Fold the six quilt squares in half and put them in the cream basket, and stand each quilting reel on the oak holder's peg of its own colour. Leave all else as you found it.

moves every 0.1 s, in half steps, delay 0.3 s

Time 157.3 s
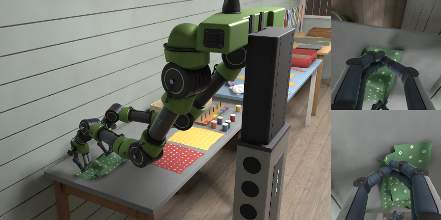C521 R423716679500600500588500452000t500503642i512515645m488515645e521657644 L401716635500600500412500548000t500498642i512490645m488494646e480661567

R503460499 L501460498
R503470499 L501470498
R500478500 L502478501
hold
hold
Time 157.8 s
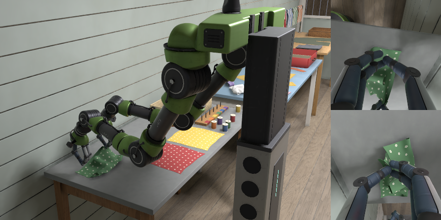C521 R423706679499600500588500452000t500503642i512515645m488515645e521657644 L402706635500600500412500548000t500502643i512486646m488494646e480661567

R503498499
L501498498
hold
Lm500501500
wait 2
L502502504t500506502i500497500m500496500
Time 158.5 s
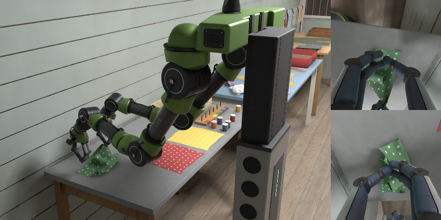C521 R423703679500600500588500452000t500503642i512515645m488515645e521656644 L402703635500600500412500548000t500502643i512486646m488494646e479660567

L503508507t500517503i500492501m500487501
L504514512500502500500t500524502i500489501m500481501
L504520512t500520500i500490500m500483500
L505522515i500494500
L505526515500502500500
L505530515
L503532514500504500500
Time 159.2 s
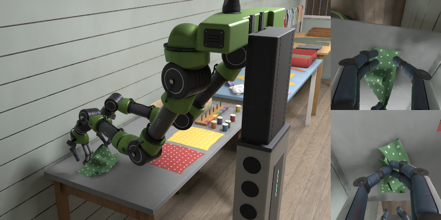C521 R423704679500600500588500452000t500503642i512515645m488515645e521656644 L402706637500600500413500549032t500525646i512475647m488476647e479660568

L503534514
L503534514
L503534514502502501500
L502534516502502501500
L504532517
